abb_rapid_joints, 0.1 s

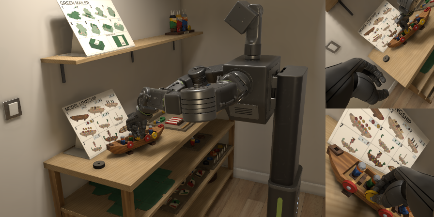R joints 81 3 -108 65 47 -67 98, 630 13 948, 5 1 -100, 95 -31 4, 2, tips 13 33 105, 20 47 105, 6 48 105, -8 35 47, -18 35 43. L joints 45 100 -52 135 72 -47 31, 401 330 1095, 0 0 -100, -96 26 0, 13, tips 13 -27 104, 20 -52 105, 6 -52 105, -9 -34 55, -18 -33 50. Torso joints 825. Base. Camera -270 1284 1574, 48 -82 -30, -87 -49 -4
T_ROB_R: MoveAbsJ [80.6,3.4,-108.3,64.6,46.6,-67.1,97.8], vmax, fine, tool0;
T_ROB_R: g_MoveTo 1.5;
T_ROB_R: Set_thumb [12.6,33.4,104.7];
T_ROB_R: Set_index [20.2,47.4,105.0];
T_ROB_R: Set_middle [5.6,47.6,105.0];
T_ROB_R: Set_ring [-8.1,35.1,47.3];
T_ROB_R: Set_little [-18.2,34.7,43.0];
T_ROB_L: MoveAbsJ [45.1,100.0,-51.6,134.9,72.3,-47.1,30.5], vmax, fine, tool0;
T_ROB_L: g_MoveTo 12.9;
T_ROB_L: Set_thumb [12.7,-26.8,104.3];
T_ROB_L: Set_index [19.8,-52.2,105.0];
T_ROB_L: Set_middle [5.5,-52.3,104.9];
T_ROB_L: Set_ring [-8.6,-34.0,55.4];
T_ROB_L: Set_little [-18.3,-32.6,49.9];
Set_torso [824.8];
Set_base [0.0,0.0,0.0];

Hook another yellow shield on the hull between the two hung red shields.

T_ROB_R: MoveAbsJ [79.6,2.9,-108.5,63.3,45.9,-66.3,97.9], vmax, fine, tool0;
T_ROB_R: g_MoveTo 0.0;
T_ROB_R: Set_thumb [13.4,46.1,99.9];
T_ROB_R: Set_index [19.0,41.7,102.9];
T_ROB_R: Set_middle [4.6,41.8,101.9];
T_ROB_R: Set_ring [-8.2,34.3,47.9];
T_ROB_R: Set_little [-17.9,34.7,42.9];
T_ROB_L: g_MoveTo 13.1;
T_ROB_L: Set_thumb [12.6,-26.8,104.3];
T_ROB_L: Set_index [19.9,-52.7,104.9];
T_ROB_L: Set_middle [5.5,-51.9,105.0];
T_ROB_L: Set_ring [-8.6,-34.2,55.0];
T_ROB_L: Set_little [-18.1,-32.6,49.9];
